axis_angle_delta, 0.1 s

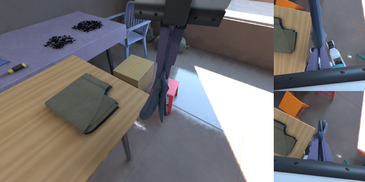R 563 -93 310, 0 0 -100, -23 -97 0, 8. L 373 -48 310, 0 0 -100, -22 -97 0, 6. Base. Head 3 49. Camera 148 4 497, 65 3 -76, 5 -100 0

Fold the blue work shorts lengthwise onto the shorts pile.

right position: -0.1 0.0 0.1; rotation: -0.21 -0.78 -0.59 0.2; gripper: 0.6
left position: -0.1 0.0 0.1; rotation: -0.45 0.06 -0.89 0.1; gripper: 0.4
base: -1.3 0.1 -7.2
head: 0.1 0.0
